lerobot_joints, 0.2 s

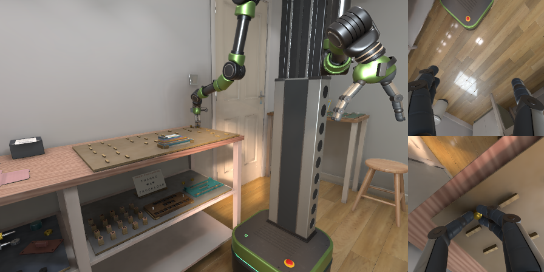R joints 86 6 67 -32 -42 -128, 71 -671 29, 0 0 -100, 50 87 0, 5, tips 0 -12 145, 12 9 147, -12 11 146. L joints 22 -12 116 -42 -110 -89, 321 391 213, 0 0 -100, -58 82 0, 126, tips 0 75 145, 12 -74 147, -12 -74 147. Torso joints 839. Base. Camera 1018 530 295, -63 -75 -22, -76 65 -3
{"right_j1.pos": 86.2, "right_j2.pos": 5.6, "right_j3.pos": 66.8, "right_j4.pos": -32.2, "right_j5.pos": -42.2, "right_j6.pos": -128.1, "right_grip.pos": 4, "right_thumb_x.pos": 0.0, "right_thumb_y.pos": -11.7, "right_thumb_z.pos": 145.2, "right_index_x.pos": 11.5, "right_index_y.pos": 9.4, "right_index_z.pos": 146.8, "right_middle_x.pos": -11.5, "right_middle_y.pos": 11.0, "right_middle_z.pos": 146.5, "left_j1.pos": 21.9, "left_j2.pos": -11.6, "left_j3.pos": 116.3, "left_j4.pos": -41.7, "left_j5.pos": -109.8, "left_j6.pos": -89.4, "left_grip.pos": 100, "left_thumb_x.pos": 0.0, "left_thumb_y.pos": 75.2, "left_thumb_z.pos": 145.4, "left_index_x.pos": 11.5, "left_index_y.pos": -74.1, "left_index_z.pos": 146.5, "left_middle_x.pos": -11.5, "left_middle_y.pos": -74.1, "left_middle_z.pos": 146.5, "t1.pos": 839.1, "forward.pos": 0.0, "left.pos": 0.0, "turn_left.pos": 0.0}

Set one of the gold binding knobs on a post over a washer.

{"right_j1.pos": 86.2, "right_j2.pos": 5.1, "right_j3.pos": 68.8, "right_j4.pos": -31.3, "right_j5.pos": -43.3, "right_j6.pos": -129.3, "right_grip.pos": 0, "right_thumb_x.pos": 0.0, "right_thumb_y.pos": -2.7, "right_thumb_z.pos": 141.3, "right_index_x.pos": 11.5, "right_index_y.pos": 2.0, "right_index_z.pos": 144.0, "right_middle_x.pos": -11.5, "right_middle_y.pos": 3.9, "right_middle_z.pos": 144.5, "left_j1.pos": 21.9, "left_j2.pos": -11.6, "left_j3.pos": 116.3, "left_j4.pos": -41.7, "left_j5.pos": -109.8, "left_j6.pos": -89.4, "left_grip.pos": 100, "left_thumb_x.pos": 0.0, "left_thumb_y.pos": 75.2, "left_thumb_z.pos": 145.4, "left_index_x.pos": 11.5, "left_index_y.pos": -74.1, "left_index_z.pos": 146.5, "left_middle_x.pos": -11.5, "left_middle_y.pos": -74.1, "left_middle_z.pos": 146.5, "t1.pos": 839.1, "forward.pos": 0.0, "left.pos": 0.1, "turn_left.pos": 0.0}
